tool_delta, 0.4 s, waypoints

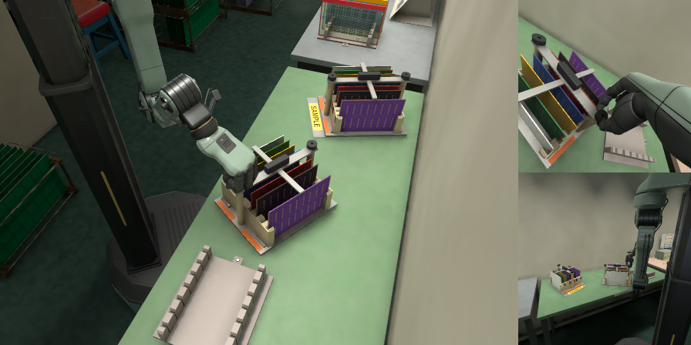R -55 721 631, 0 100 0, 84 0 -54, 5, tips 9 38 150, 32 71 150, 8 54 84, -13 51 75. Base. Camera 901, 0 73 68, 100 1 0

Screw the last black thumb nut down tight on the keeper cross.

R501500501500500499495t515514495i492487495m500500498r500500499 B500500500
